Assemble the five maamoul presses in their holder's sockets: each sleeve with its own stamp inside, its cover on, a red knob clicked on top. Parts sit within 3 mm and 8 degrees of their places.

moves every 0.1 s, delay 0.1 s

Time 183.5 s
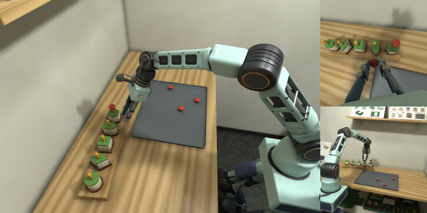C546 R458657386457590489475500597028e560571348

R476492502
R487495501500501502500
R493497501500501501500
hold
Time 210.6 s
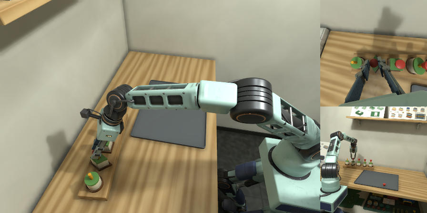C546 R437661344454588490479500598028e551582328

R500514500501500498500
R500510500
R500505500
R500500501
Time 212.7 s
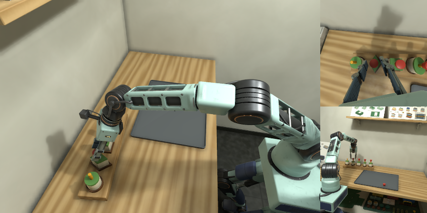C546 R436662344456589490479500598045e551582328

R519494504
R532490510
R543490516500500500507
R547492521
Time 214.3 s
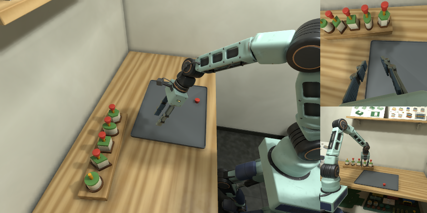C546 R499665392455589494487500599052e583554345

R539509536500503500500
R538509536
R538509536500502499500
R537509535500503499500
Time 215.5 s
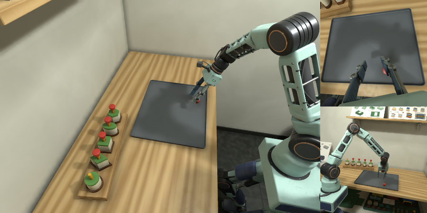C546 R546676441455589498497500600052e587560371

R519505518501501500500
R511503510
R505501505
R502500502
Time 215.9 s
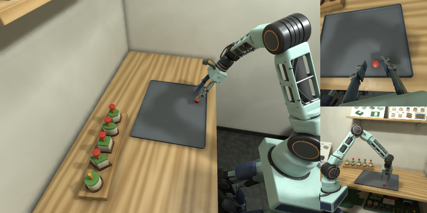C546 R553678448454589499498500600052e587563378

hold
hold
hold
hold
R500509500500500500492
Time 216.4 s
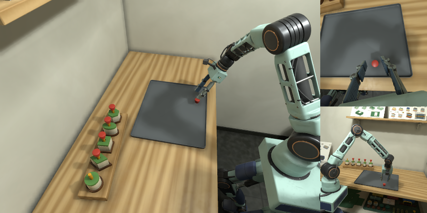C546 R554678448454589499498500600052e587563379

R500518500
R501523500
R501522500
R501516500
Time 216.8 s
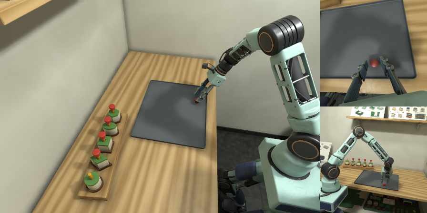C546 R554686448454589499498500600044e586566382

R500508500
hold
hold
R500500500500500499460
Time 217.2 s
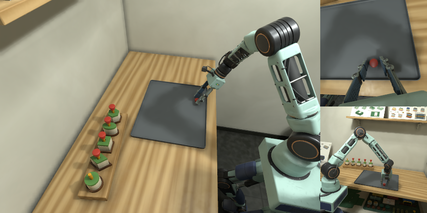C546 R554689448454589499498500600044e585568384

R500500500500500499460
R500500500500500500460
R501500500500500500463
hold
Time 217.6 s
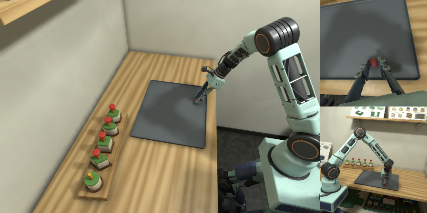C546 R554689448455589499498500600029e585568384

hold
hold
hold
R495494495
R488488488
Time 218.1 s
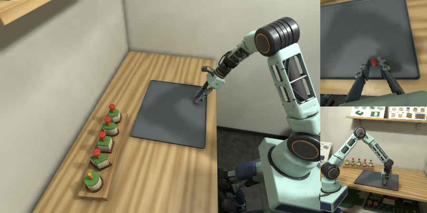C546 R554689448455589499498500600028e585568383

R479484478
R470482470
R466483464
R465486463
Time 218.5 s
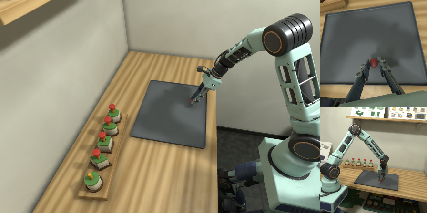C546 R544682437455589500498499600028e585562374

R464488462
R464489462
R465490463
R464491463
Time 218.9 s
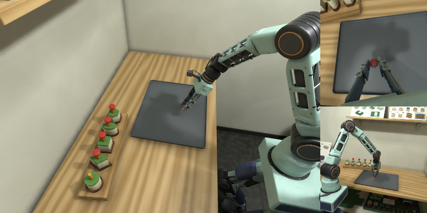C546 R529676420455589500498500600028e586556361

R465491463
R464491462
R464491462
R463491462
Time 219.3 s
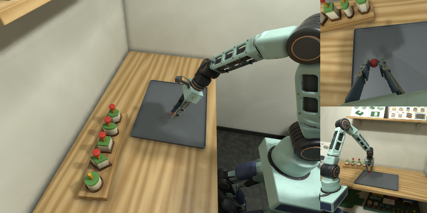C546 R514672403455589500498500600028e587553352

R464491463
R464491463
R464491463
R464491462
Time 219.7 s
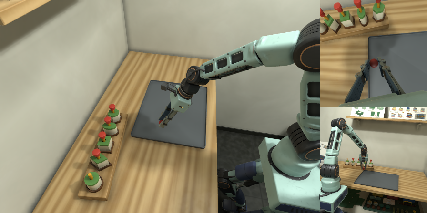C546 R499669386455589499498500600028e586553344

R463491462
R463491462
R464491463
R464491463
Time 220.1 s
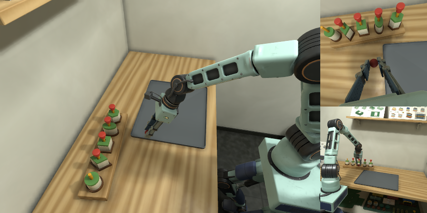C546 R484665368455589499498500600028e581555335

R464491463
R464491462
R464491462
R464491463
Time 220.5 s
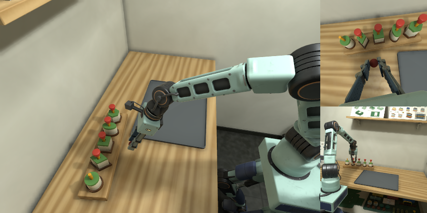C546 R469661351455589499498500600028e575559326

R463491463
R464492463
R465492464500500501500
R467492467
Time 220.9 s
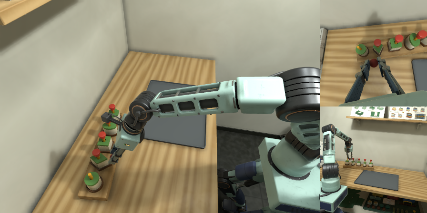C546 R454657334455589499498500600028e568567317

R473493473
R481495481
R489497489500500501500
R495499495e496506494
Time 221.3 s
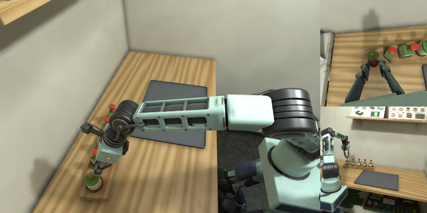C546 R444654323455589499498500600028e561575311

R498499498
hold
hold
hold
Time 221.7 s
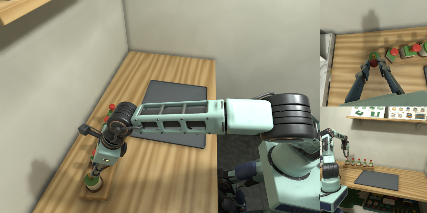C546 R443654322454589499498500600028e561576310

hold
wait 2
R492502500
R484505500
R481508501
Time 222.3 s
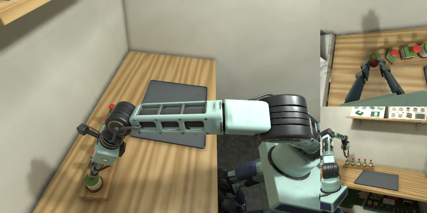C546 R441654322454589499498500600028e559577310

R483508501500500500500
R489508500
R495509500
R499509500
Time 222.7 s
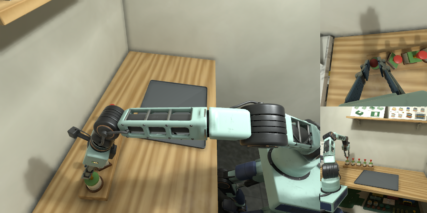C546 R435658322455589499498500600028e553584311

R500508500
R500509500
R500506500
R501505500
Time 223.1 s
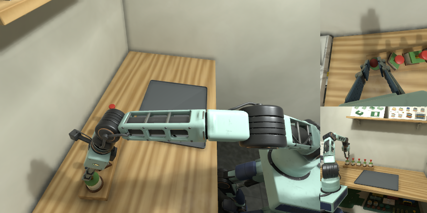C546 R435661322455589499498500600028e553585311

hold
hold
R500509500
R500513500
R500515500
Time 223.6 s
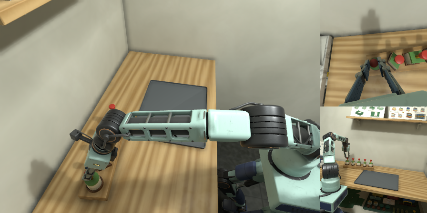C546 R435661322454589499498500600028e553585311

R500516500
hold
R500515500
R499510500
R499505500
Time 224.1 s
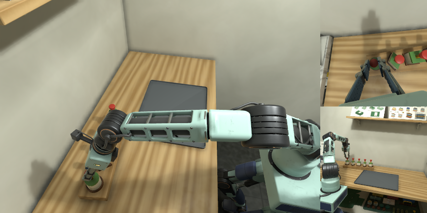C546 R435661322453588499498500600028e553585311

R500501500
R500497500
R500495500
hold
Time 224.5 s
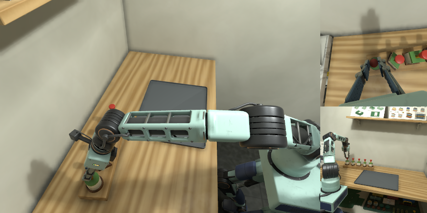C546 R435661322455589499498500600028e553585311

R500501501
R500505500
R500506500
R500504500
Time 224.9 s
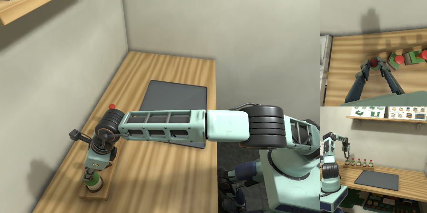C546 R435661322455589499498500600028e553585311

R500504500
hold
hold
R500504500500500499516
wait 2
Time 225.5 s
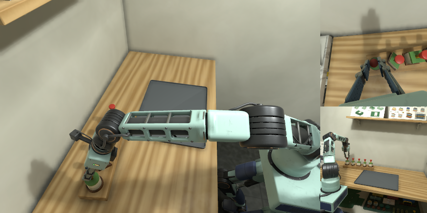C546 R435661322455589499498500600029e553585311

hold
hold
hold
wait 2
R505492500
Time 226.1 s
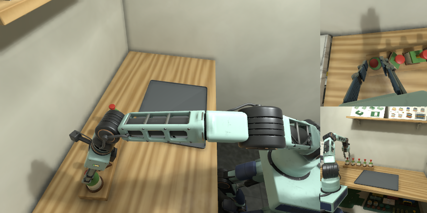C546 R435662322455589499498500600044e552586311

R511483500500500500540
R521472499500500501540
R532467499500500500540
R540467498500500499538
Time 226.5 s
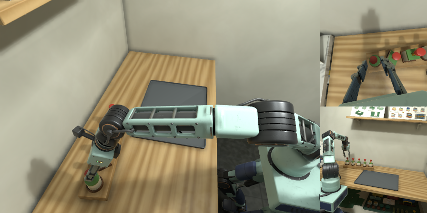C546 R440656323454589499498500600052e558579310

R544472498500500499500e540467491
R545476499e542470492
R544479499e540475494
R534485500e531483494
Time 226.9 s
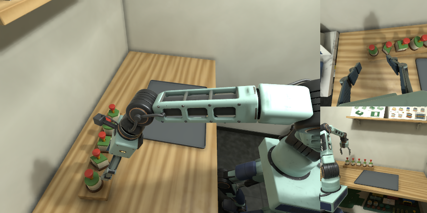C546 R458643323454589499498500600090e575564308

R524489499e521489496
R514494499
R507497500
hold
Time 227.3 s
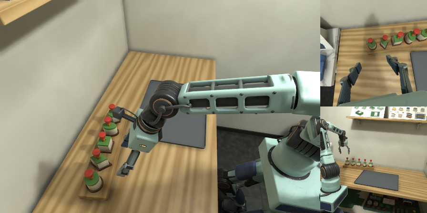C546 R469637323454589499498500600090e586558307

hold
hold
hold
hold
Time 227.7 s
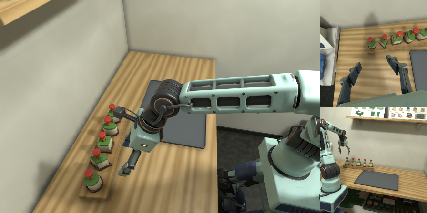C546 R470637323455589499498500600090e586558307

hold
hold
hold
hold
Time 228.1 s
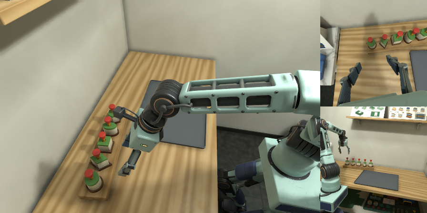C546 R470637323455589499498500600090e586558307

hold
hold
hold
hold
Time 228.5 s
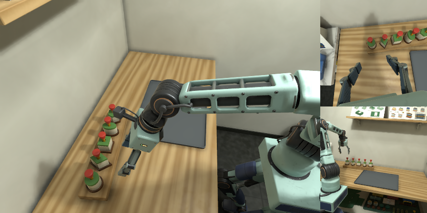C546 R470637323455589499498500600090e586558307

done
